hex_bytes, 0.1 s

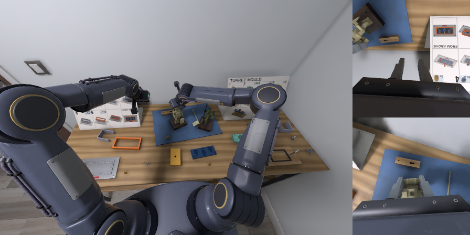R -3 579 563, -23 86 45, 88 -1 47, 37. L -188 498 519, 2 87 49, -100 0 4, 32. Base. Camera 743, 0 78 63, 100 0 0

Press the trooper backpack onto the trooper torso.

7F2803819800800800FFF800800800800800800B61800800800
